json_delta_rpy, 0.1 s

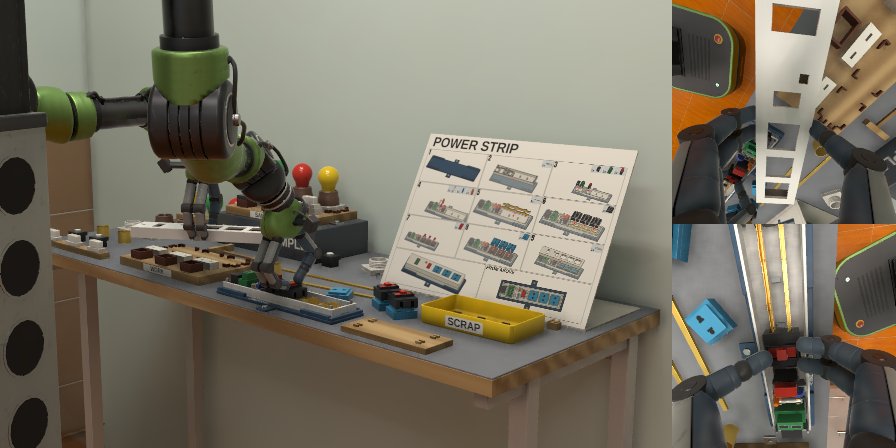R 495 -154 33, 1 -8 -100, -93 36 -3, 23, tips 0 -20 129, 12 20 130, -12 20 131. L 565 52 107, -1 0 -100, 99 16 -1, 51, tips 0 34 145, 12 -34 146, -12 -34 146. Base. Camera -957 -877 444, 90 40 -18, 40 -92 0

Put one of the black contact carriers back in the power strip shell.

{"right": {"position": {"x": -0.9, "y": -0.8, "z": -1.4}, "rotation": {"roll": 1.1, "pitch": -0.1, "yaw": 0.0}, "grip": 0.07}, "left": {"grip": 0.29}}
